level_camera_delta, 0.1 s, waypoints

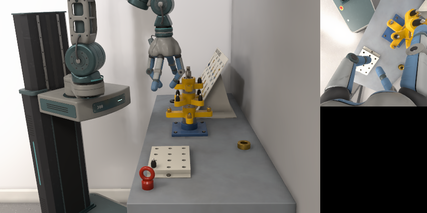R 9 249 1102, 0 100 1, 95 0 -30, 24, tips 0 -22 158, 124 0 138, 0 22 157, -124 0 138. Base. Camera 482, -1 29 96, 100 4 0

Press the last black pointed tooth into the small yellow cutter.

R466587381499515500500t500501499i500500500m500500500r500500501 B500500500
